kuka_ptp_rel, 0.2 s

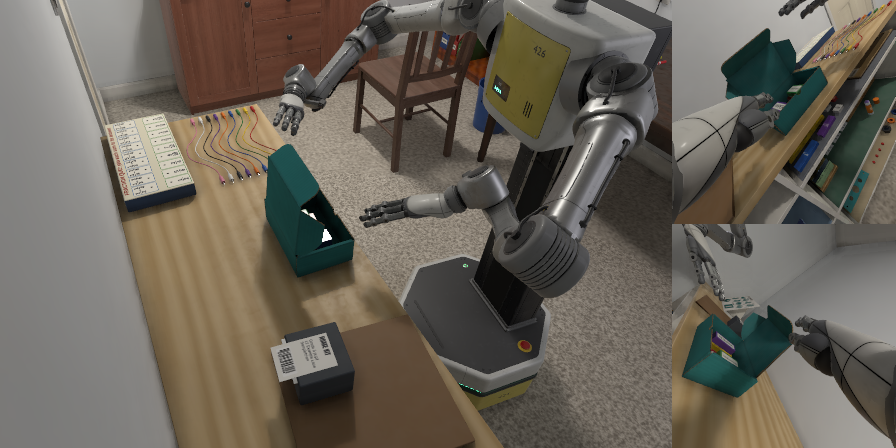R joints 25 68 -53 94 1 34 40, 616 -270 157, 49 53 -69, 15 73 67, 39, tips 30 105 101, 29 155 104, 5 166 110, -19 157 105. L joints 64 48 -123 138 -21 -82 114, 412 79 79, 23 -9 -97, -89 38 -25, 40, tips 30 -104 101, 29 -155 105, 5 -166 110, -19 -156 105. Torso joints 757. Base. Camera 889 808 911, -27 -67 -69, -94 35 3

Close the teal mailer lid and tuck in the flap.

R: PTP_REL {A1 3.41, A2 -0.57, A3 -2.26, A4 -4.62, A5 -1.05, A6 6.33, A7 0.12}
R: GRIP(39.2)
L: PTP_REL {A1 0.46, A2 0.67, A3 -0.35, A4 0.27, A5 -0.45, A6 1.74, A7 -0.67}
L: GRIP(39.0)
